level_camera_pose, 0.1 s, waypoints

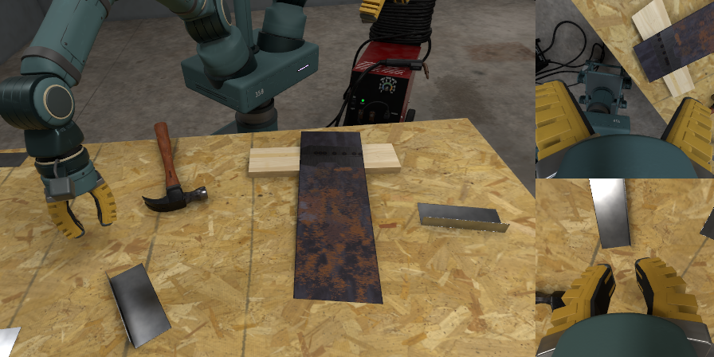R -307 415 376, 6 97 -22, -82 -8 -57, 25. L 222 242 755, 0 100 0, -68 0 -73, 87. Camera 550, -4 67 74, 100 6 0
R423604344506597478418492443025 L556561439500600500432500427087

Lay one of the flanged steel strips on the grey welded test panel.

R425616333507596474417492445024
